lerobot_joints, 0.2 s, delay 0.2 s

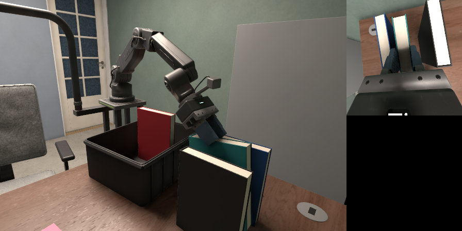R joints 11 55 59 30 21 -38, 689 -145 232, 74 4 -67, 5 -100 0, 31. Camera 945 -549 425, -68 68 -29, 70 71 3
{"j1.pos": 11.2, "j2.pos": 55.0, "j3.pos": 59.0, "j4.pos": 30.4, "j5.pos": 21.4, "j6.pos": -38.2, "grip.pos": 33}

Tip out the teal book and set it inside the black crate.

{"j1.pos": 15.4, "j2.pos": 44.3, "j3.pos": 74.3, "j4.pos": 65.9, "j5.pos": 16.7, "j6.pos": -75.3, "grip.pos": 22}
